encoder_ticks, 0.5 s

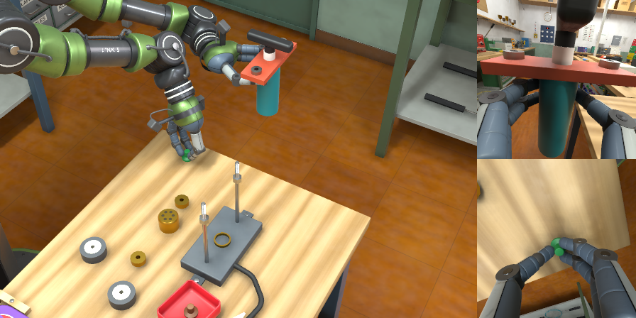R joints -51 32 34 -42 -72 -74, 470 150 24, 0 0 -100, -78 63 0, 6, tips 0 -11 145, 12 12 146, -12 11 147. L joints 28 10 55 91 -87 -26, 621 269 174, 95 -32 0, -32 -95 0, 40, tips 0 30 145, 12 -27 145, -12 -27 146. Torso joints 836. Base. Camera 778 -795 1003, -14 69 -71, 98 20 0
1466,2416,2434,1566,1228,1205,6,0,-11,145,12,12,146,-12,11,147,2366,2160,2672,3089,1059,1758,40,0,30,145,12,-27,145,-12,-27,146,836,0,0,2048

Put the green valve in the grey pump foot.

1466,2415,2436,1566,1227,1204,0,0,-4,143,12,8,146,-12,6,146,2366,2159,2676,3089,1058,1759,25,0,-14,124,12,9,129,-12,10,129,836,0,0,2048
